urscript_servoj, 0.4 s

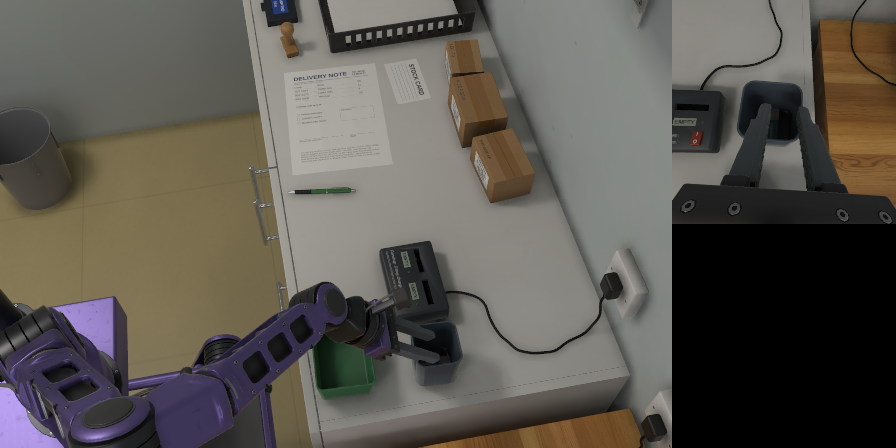R joints 61 54 75 120 67 -42 83, 602 -45 123, 69 -3 -72, -5 -100 -1, 28. Torso joints 67. Camera 421 -560 1284, 5 56 -83, 98 -17 -5
servoj([1.0730, 0.9448, 1.3065, 2.0869, 1.1614, -0.7289, 1.4411])
rq_move(167)
set_torso([0.067])

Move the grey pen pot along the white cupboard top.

servoj([1.1574, 1.0056, 1.3175, 2.1383, 0.9310, -0.7083, 1.5643])
